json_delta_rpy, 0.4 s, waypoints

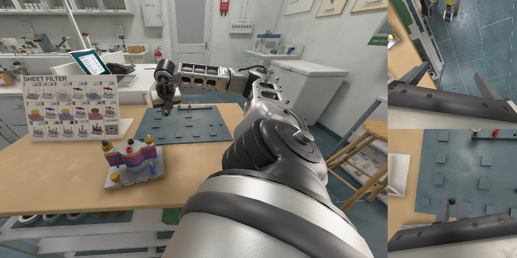R 432 -474 929, 34 -28 -90, -63 -78 0, 15. L 407 223 1171, 0 0 -100, 0 100 0, 110. Base. Head -62 36. Camera 81 -77 1212, 38 -71 -59, -88 -47 0

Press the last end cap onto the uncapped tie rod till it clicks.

{"right": {"position": {"x": -33.6, "y": 128.0, "z": 45.1}, "rotation": {"roll": -0.3, "pitch": 0.0, "yaw": 1.7}, "grip": 0.00}, "left": {"position": {"x": -0.1, "y": 0.1, "z": -0.6}}}
